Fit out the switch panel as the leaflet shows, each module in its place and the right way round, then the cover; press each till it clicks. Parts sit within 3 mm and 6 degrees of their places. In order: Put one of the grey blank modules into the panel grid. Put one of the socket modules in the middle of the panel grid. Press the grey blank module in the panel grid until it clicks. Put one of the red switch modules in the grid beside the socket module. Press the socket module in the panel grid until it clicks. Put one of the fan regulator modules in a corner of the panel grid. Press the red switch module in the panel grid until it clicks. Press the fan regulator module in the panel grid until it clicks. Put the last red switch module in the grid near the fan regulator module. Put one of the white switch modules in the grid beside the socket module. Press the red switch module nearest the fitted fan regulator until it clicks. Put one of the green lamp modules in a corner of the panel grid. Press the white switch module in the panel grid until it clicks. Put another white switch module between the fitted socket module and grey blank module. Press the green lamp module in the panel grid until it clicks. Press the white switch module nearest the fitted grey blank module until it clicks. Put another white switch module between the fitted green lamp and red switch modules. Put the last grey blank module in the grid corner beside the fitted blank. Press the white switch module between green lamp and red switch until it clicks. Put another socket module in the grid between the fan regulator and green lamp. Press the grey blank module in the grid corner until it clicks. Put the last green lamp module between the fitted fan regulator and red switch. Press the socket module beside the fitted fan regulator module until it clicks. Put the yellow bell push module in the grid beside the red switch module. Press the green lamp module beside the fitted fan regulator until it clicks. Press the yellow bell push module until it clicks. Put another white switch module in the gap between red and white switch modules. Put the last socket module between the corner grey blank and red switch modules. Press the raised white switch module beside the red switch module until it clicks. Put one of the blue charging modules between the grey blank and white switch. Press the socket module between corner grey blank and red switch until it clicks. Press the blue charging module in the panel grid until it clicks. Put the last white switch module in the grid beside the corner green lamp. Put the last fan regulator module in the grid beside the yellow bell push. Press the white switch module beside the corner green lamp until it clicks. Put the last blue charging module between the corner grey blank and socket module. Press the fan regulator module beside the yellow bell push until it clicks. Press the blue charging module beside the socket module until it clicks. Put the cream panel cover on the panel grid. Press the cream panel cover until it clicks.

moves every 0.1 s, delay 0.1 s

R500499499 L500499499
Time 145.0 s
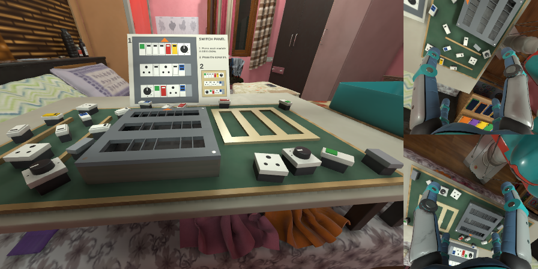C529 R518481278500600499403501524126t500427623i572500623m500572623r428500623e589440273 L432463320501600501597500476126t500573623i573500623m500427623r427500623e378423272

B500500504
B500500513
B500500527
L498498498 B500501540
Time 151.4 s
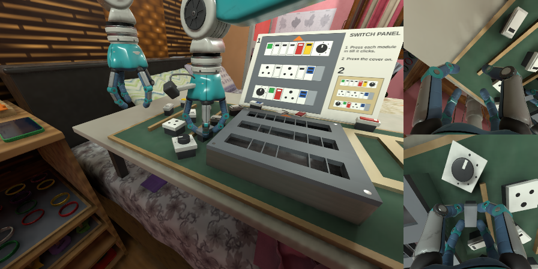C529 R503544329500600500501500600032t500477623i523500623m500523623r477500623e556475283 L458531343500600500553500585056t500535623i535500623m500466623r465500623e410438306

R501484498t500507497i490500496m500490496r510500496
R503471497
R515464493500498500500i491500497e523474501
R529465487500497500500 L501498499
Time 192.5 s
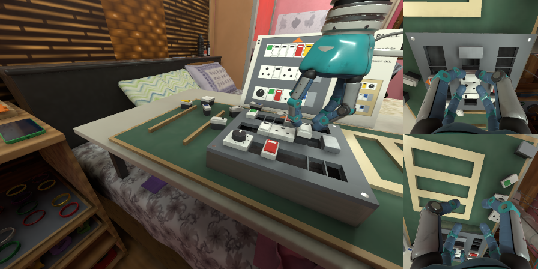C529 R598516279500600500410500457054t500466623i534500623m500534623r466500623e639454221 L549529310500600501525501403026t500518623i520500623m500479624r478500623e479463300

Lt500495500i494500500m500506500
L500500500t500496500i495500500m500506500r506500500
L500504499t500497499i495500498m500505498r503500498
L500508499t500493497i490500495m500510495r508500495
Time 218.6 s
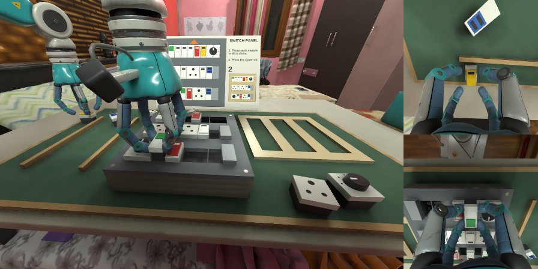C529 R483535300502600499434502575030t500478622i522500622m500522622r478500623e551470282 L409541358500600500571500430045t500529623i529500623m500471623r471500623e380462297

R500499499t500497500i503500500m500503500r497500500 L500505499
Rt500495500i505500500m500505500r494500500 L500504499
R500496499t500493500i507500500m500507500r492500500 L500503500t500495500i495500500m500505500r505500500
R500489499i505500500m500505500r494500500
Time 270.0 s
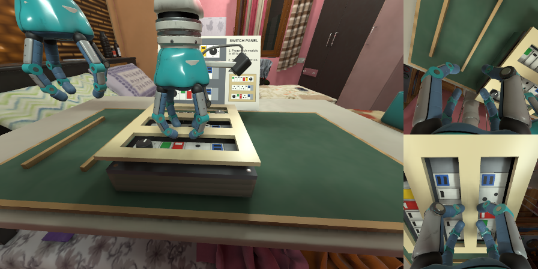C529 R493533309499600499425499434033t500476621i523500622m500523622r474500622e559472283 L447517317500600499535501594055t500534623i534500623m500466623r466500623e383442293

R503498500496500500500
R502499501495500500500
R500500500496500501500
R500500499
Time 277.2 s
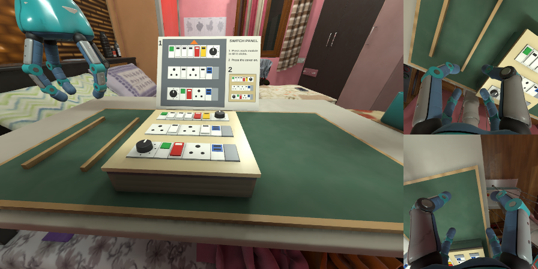C529 R583517283500600500413500450091t500448623i552500623m500552623r448500623e636459234 L447517317500600499535501594055t500534623i534500623m500466623r466500623e383442293

hold
hold
hold
hold
hold
hold
hold
R500499499
done
